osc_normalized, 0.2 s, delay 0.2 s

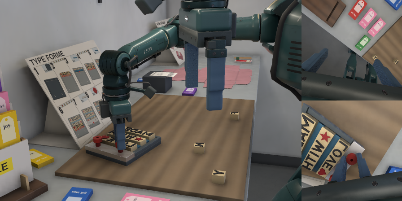R 530 -37 65, 0 1 -100, -30 95 1, 25. L 353 270 289, 0 0 -100, 18 -98 0, 110. Base. Camera 407 775 430, 5 -95 -30, -100 -4 -3

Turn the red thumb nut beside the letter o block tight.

[0.000, 0.000, 0.000, 0.000, 0.000, -0.708, 0.73, 0.000, 0.000, 0.000, 0.000, 0.000, 0.000, -1.00, 0.000, 0.000, 0.000]
